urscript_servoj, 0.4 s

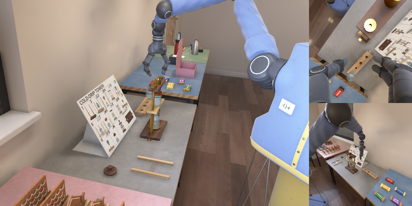R joints 30 133 -43 116 -68 30 100, 318 -785 295, -1 1 -100, 100 -8 -1, 68, tips 0 -46 177, 15 45 178, -15 44 178. Torso joints 555. Base. Camera 1035 493 744, -45 -80 -40, -88 47 6
servoj([0.5271, 2.3135, -0.7586, 2.0307, -1.1938, 0.5231, 1.7436])
rq_move(142)
set_thumb([0.000, -0.046, 0.177])
set_index([0.015, 0.045, 0.178])
set_middle([-0.015, 0.044, 0.178])
set_torso([0.555])
set_base([0.000, 0.000, 0.0000])

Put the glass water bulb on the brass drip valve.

servoj([0.5382, 2.2653, -0.9444, 1.8882, -1.1220, 0.4619, 1.5815])
rq_move(141)
set_base([0.000, 0.000, -0.0006])
